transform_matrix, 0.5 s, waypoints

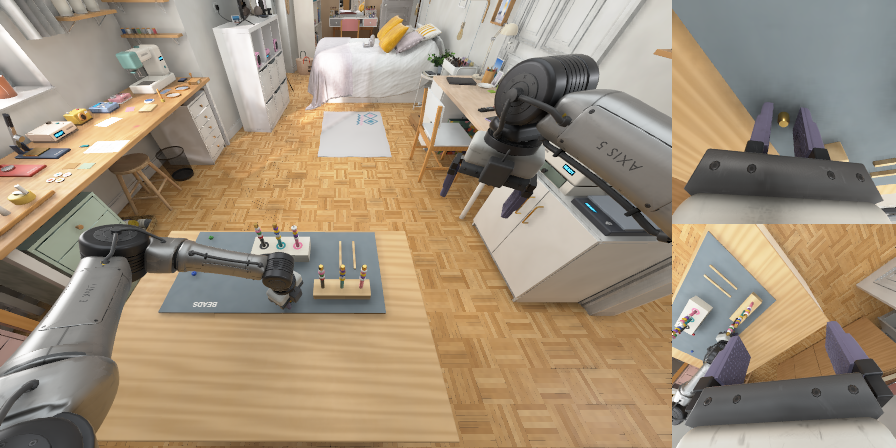R 624 -13 431, 0 0 -100, 0 -100 0, 94. L 395 317 25, 0 0 -100, 100 2 0, 28. Base. Camera 227 41 703, 56 35 -75, 53 -85 0
right matrix: 1.000 -0.001 0.000 0.624 -0.001 -1.000 0.000 -0.013 0.000 0.000 -1.000 0.431; gripper: 0.094
left matrix: -0.016 1.000 0.000 0.395 1.000 0.016 0.002 0.317 0.002 0.000 -1.000 0.025; gripper: 0.028
base: 0.000 0.000 0.000

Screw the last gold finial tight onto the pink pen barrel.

left matrix: -0.017 1.000 0.001 0.395 1.000 0.017 0.002 0.317 0.002 0.001 -1.000 0.024; gripper: 0.000
